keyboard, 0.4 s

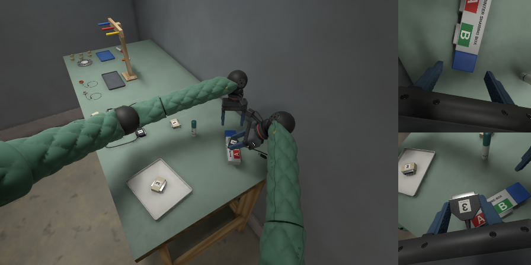R 156 616 565, -66 72 24, 33 -1 94, 53. L 174 659 730, 0 97 -26, -100 0 1, 80. Camera 748, 1 71 71, 100 -2 0

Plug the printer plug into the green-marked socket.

R> x10 L> f42 s4
